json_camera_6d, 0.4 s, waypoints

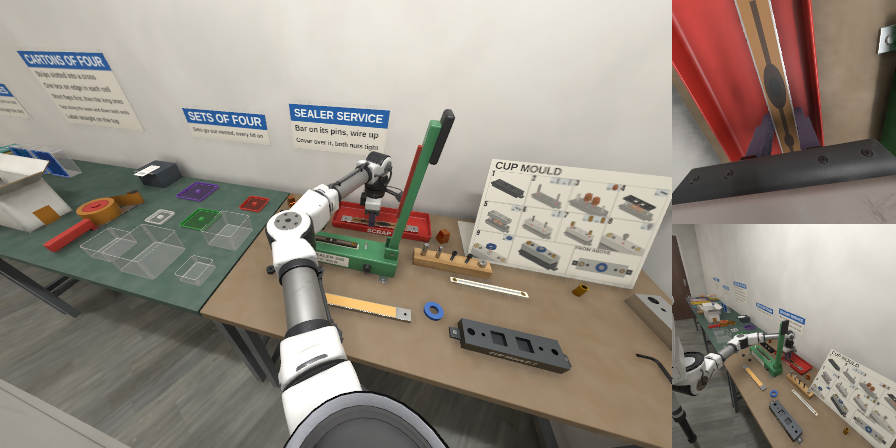R 130 -7 809, 3 76 65, -24 64 -74, 29. Base. Camera 1339, 0 -76 -65
{"arm": {"position": [0.130, -0.007, 0.809], "rotation": [0.971, 0.133, -0.197, -0.236, 0.635, -0.735], "gripper": 0.029}, "base": [0.000, 0.000, 0.000]}

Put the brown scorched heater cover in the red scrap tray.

{"arm": {"position": [0.130, -0.005, 0.811], "rotation": [0.972, 0.140, -0.191, -0.236, 0.634, -0.737], "gripper": 0.044}, "base": [0.000, 0.000, 0.000]}
